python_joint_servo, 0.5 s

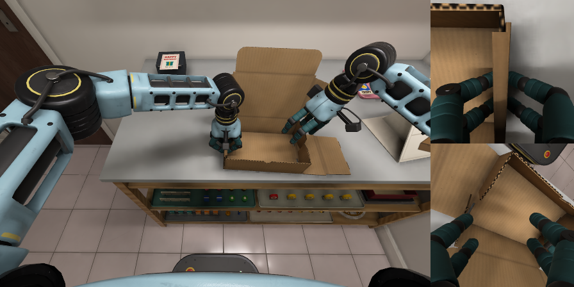R joints 60 60 -54 105 -91 92 99, 472 -240 920, 2 26 -97, -53 82 21, 68, tips 19 -43 132, 19 41 132, -19 41 132, -19 -40 132. L joints 90 7 -106 77 -86 72 157, 477 -31 831, 0 -4 -100, 4 100 -4, 3, tips 19 11 127, 19 -9 127, -19 -9 127, -19 10 127. Torso joints 652. Base. Head 1 55. Camera 127 -1 1341, 58 1 -82, 1 -100 0
right.servo_j([1.049, 1.045, -0.949, 1.831, -1.596, 1.600, 1.721])
right.gripper.move(0.068)
right.move_thumb(0.019, -0.043, 0.132)
right.move_index(0.019, 0.041, 0.132)
right.move_middle(-0.019, 0.041, 0.132)
right.move_ring(-0.019, -0.040, 0.132)
left.servo_j([1.572, 0.123, -1.851, 1.346, -1.496, 1.262, 2.739])
left.gripper.move(0.003)
left.move_thumb(0.019, 0.011, 0.127)
left.move_index(0.019, -0.009, 0.127)
left.move_middle(-0.019, -0.009, 0.127)
left.move_ring(-0.019, 0.010, 0.127)
torso.move(0.652)
base.move(0.000, 0.000, 0.000)
head.move(0.010, 0.954)

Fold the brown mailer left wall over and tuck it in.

right.servo_j([0.880, 1.060, -0.853, 1.845, -1.414, 1.332, 0.852])
right.gripper.move(0.079)
right.move_thumb(0.019, -0.048, 0.131)
right.move_index(0.019, 0.048, 0.131)
right.move_middle(-0.019, 0.048, 0.131)
right.move_ring(-0.019, -0.047, 0.131)
left.servo_j([1.565, 0.178, -1.839, 1.392, -1.497, 1.222, 2.727])
left.gripper.move(0.000)
left.move_thumb(0.019, -0.003, 0.120)
left.move_index(0.019, 0.014, 0.113)
left.move_middle(-0.019, 0.015, 0.112)
left.move_ring(-0.019, -0.015, 0.111)
